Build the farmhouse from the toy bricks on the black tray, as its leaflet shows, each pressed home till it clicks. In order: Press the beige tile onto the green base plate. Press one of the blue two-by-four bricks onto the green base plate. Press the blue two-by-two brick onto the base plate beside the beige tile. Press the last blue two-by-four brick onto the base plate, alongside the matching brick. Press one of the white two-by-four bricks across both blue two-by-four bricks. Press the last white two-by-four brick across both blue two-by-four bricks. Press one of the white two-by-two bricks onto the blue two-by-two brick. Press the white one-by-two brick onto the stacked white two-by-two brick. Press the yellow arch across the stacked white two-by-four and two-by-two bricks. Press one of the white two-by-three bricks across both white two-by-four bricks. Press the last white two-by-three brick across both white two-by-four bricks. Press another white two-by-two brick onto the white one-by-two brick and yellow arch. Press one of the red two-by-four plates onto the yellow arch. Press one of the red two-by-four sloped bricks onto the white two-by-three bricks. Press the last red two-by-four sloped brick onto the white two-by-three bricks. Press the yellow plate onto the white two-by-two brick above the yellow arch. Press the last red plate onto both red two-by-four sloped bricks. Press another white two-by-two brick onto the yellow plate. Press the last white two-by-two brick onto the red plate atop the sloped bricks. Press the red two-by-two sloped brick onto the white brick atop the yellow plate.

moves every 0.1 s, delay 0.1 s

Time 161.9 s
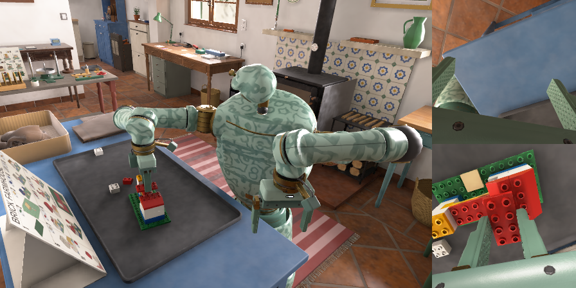C527 R451637437500600501541501409031e420604499 L541624381500600500400500491110e611574404

R504505497500498500500
hold
hold
hold
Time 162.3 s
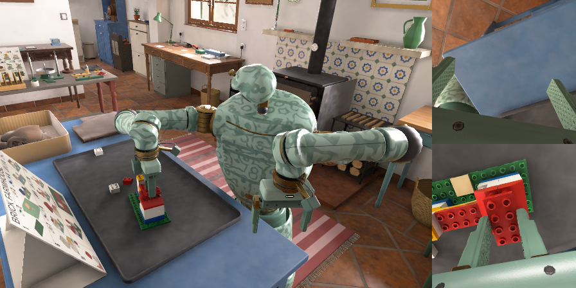C527 R453639434500600500546500411031e421606496 L541623381500600500400500491110e611574404

hold
R500501501
hold
R499501502
hold
R500501501
hold
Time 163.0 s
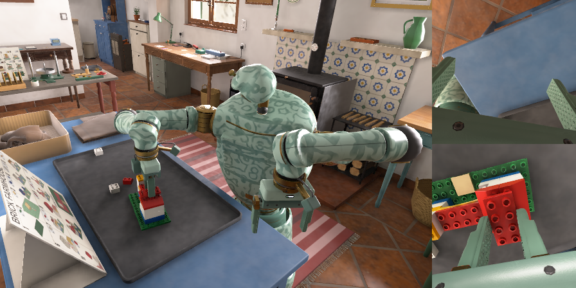C527 R453639435500600500546500411031e421606496 L541623381500600500400500491110e611574404

R501501500
R502503500499500500500
R502505500498500501500
R502506501
R501505501
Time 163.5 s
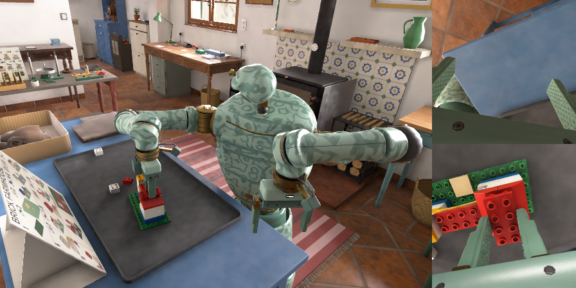C527 R453640434500600499546499411031e420607496 L541623381500600500400500491110e611574404

R500504500
R500505500
R501508501
R501512501
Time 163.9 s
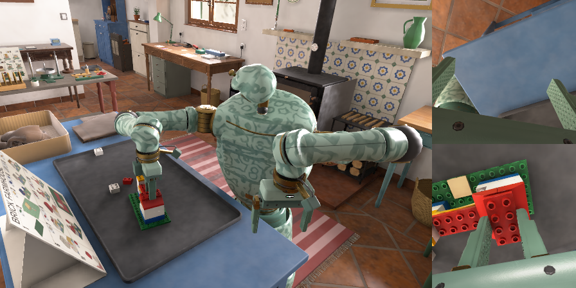C527 R453641434500600499546499411031e420608497 L541623382500600500400500491110e611574404

R500515501
R500518501
R500516501
R500515501
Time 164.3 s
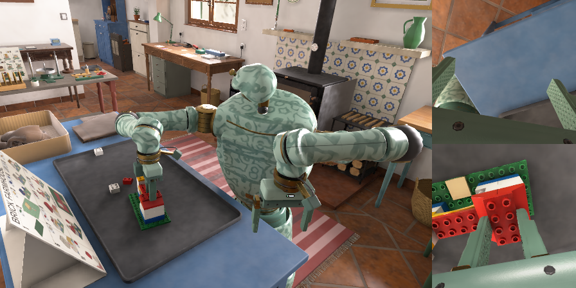C527 R454643434499600497546498411031e420609497 L542623382500600500400500491110e611574404

R500509501
R500504501
R500502501
hold
